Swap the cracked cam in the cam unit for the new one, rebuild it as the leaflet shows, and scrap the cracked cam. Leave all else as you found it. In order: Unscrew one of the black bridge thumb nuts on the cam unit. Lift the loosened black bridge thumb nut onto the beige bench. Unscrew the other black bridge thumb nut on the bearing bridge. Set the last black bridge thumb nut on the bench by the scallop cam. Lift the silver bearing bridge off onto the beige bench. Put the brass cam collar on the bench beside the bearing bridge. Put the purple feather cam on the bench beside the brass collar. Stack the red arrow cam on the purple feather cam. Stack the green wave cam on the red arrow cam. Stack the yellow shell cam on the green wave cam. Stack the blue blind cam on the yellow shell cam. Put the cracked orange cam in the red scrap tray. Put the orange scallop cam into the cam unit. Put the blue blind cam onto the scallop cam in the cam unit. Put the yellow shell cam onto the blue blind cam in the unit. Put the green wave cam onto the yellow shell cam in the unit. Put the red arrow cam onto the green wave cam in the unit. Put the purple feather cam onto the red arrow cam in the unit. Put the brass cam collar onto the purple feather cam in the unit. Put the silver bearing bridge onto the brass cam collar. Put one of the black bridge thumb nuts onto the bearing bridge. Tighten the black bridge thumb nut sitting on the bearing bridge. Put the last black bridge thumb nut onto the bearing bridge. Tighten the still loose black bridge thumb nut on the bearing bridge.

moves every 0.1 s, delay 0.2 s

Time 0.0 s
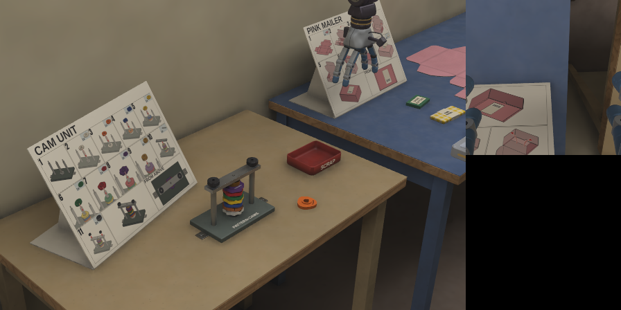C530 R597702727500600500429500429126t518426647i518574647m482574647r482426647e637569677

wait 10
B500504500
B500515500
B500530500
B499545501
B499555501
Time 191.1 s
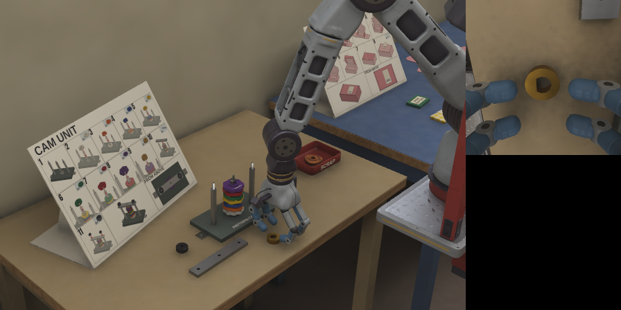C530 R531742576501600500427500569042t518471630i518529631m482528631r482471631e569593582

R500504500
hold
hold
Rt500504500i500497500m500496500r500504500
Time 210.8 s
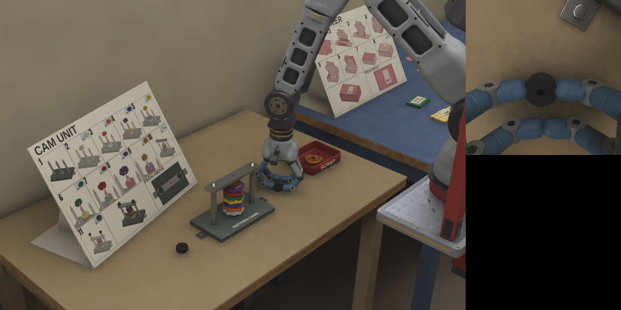C530 R534742632500600500403500525021t519480631i518517631m482506627r482494627e572593618

R499475499500468500500
R498472498500456500500
R497471496500452500500
R496471493500450500500
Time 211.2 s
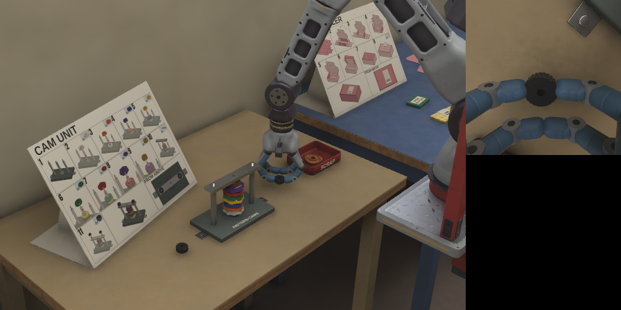C530 R534734632500600500400500495021t519480631i518517631m482506627r482494627e579587615

R494471491500450500500
R492472489500450500500
R490474487500450500500
R488477484500449500500
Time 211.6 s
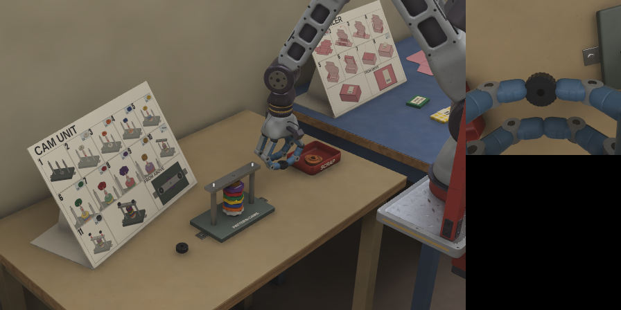C530 R532721629499600500427500431021t519480631i518517631m482506627r482494627e586581611

R487480482500449499500
R485483480500450499500
R484486478500450500500
R483489476499450500500
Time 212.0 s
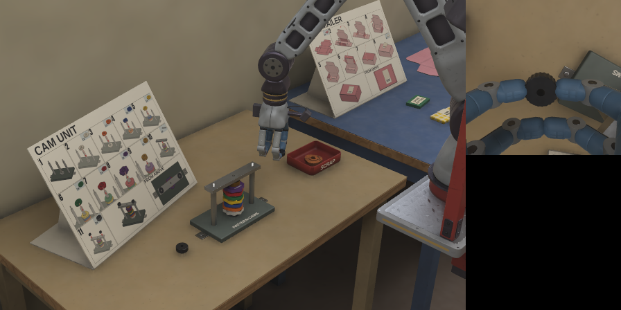C530 R527712622500600500491500400021t519480631i518517631m482506627r482494627e588579606

R482492475499450500500
R482496475499450500500
R483498476500451500500
R485500479500457500500
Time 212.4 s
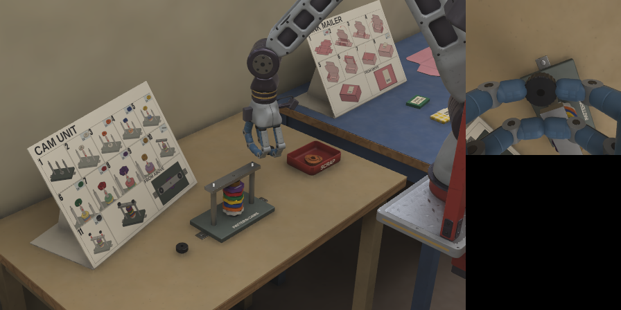C530 R519708611500600500566500425021t519480631i518517631m482506627r482494627e586579601

R488501483500466501500
R493501490499480501500
hold
hold
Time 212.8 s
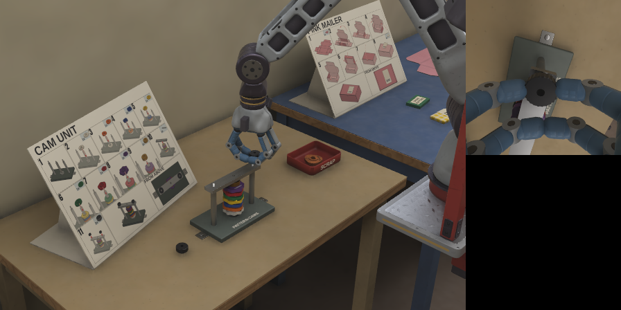C530 R514708604500600500593500463021t519480631i518517631m482506627r482494627e584581598

hold
R500503500
R501506500
R501507500
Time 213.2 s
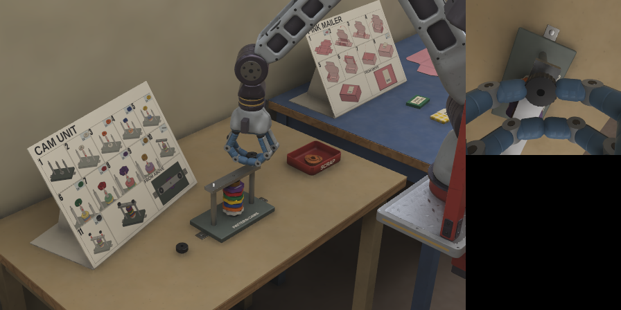C530 R514708604500600499594500465021t519480631i518517631m482506627r482494627e583581598

R501505500
R500503500
hold
hold
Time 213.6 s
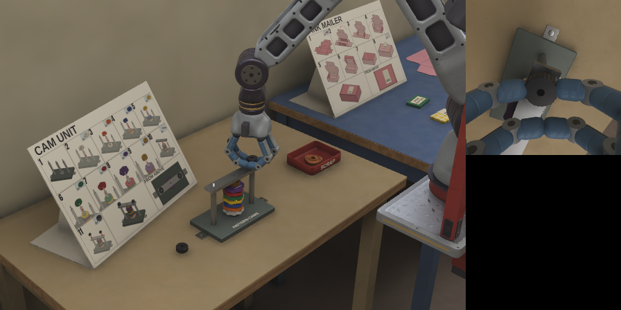C530 R514711604500600499594500465021t519480631i518517631m482506627r482494627e582582598

hold
R500501500t500512494i500482490m500492496r500508496
R500502500500504500500
R497502502500525499500
R494502503500547499500
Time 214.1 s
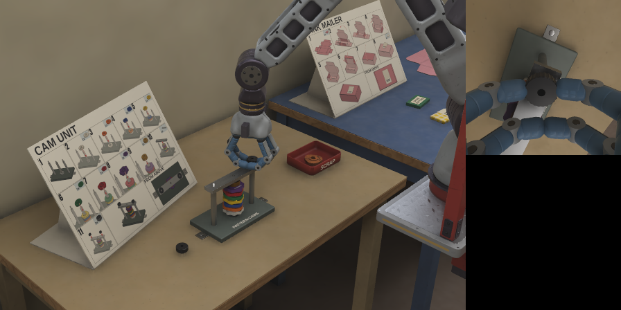C530 R514711604499600499592500460021t519480631i518517631m482506627r482494628e582582598

R493502506500560500500
R494502508500563500500
R496502509500564500500
R498502510500564500500
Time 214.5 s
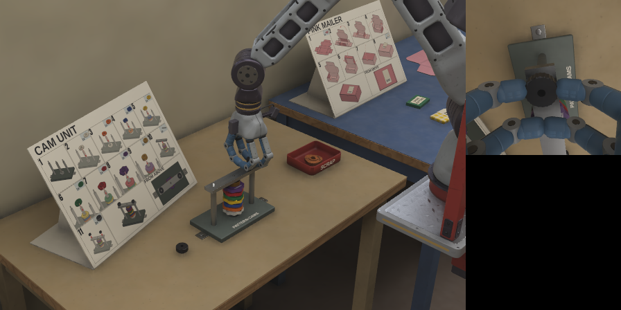C530 R512711606500600500543500410021t519480631i518517631m482506627r482494628e580583599

R500501510500564500500
R502501510500564500500
R504501509500564500500
R506501508500563500500
